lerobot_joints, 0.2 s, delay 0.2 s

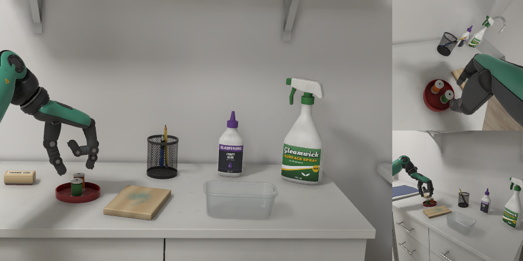R joints 8 11 107 -37 -94 51, 608 -199 937, 4 -10 -99, 34 -94 11, 26, tips 21 25 153, 22 90 155, 9 54 93. Camera -689 -360 1355, 97 -8 -25, -7 -100 4
{"j1.pos": 8.2, "j2.pos": 11.3, "j3.pos": 107.2, "j4.pos": -37.4, "j5.pos": -93.7, "j6.pos": 51.0, "grip.pos": 22, "thumb_x.pos": 21.0, "thumb_y.pos": 25.5, "thumb_z.pos": 153.1, "index_x.pos": 22.2, "index_y.pos": 90.2, "index_z.pos": 154.5, "middle_x.pos": 8.6, "middle_y.pos": 54.4, "middle_z.pos": 92.8}

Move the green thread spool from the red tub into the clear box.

{"j1.pos": 8.0, "j2.pos": 11.1, "j3.pos": 104.9, "j4.pos": -37.2, "j5.pos": -91.8, "j6.pos": 52.6, "grip.pos": 16, "thumb_x.pos": 21.3, "thumb_y.pos": 31.0, "thumb_z.pos": 152.5, "index_x.pos": 22.2, "index_y.pos": 85.6, "index_z.pos": 154.0, "middle_x.pos": 8.6, "middle_y.pos": 54.4, "middle_z.pos": 91.8}
